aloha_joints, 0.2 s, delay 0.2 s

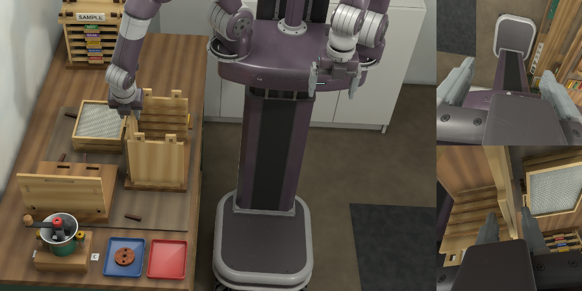R joints 52 25 37 97 -28 36 -28, 198 -470 217, -35 0 -94, 1 -100 0, 34. L joints -26 -7 6 134 0 47 26, 273 86 413, 0 0 -100, 0 -100 0, 94. Torso joints 907. Base. Camera 1491 -186 1457, -69 -1 -72, -5 100 3
[-0.446, -0.117, 0.109, 2.335, 0.000, 0.816, 0.446, 1.00, 0.914, 0.439, 0.643, 1.698, -0.485, 0.637, -0.494, 0.36, 0.907, 0.000, 0.000, 0.000]

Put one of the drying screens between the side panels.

[-0.444, -0.118, 0.109, 2.335, 0.000, 0.816, 0.444, 1.00, 0.899, 0.403, 0.611, 1.713, -0.448, 0.687, -0.524, 0.36, 0.907, 0.000, 0.000, 0.001]
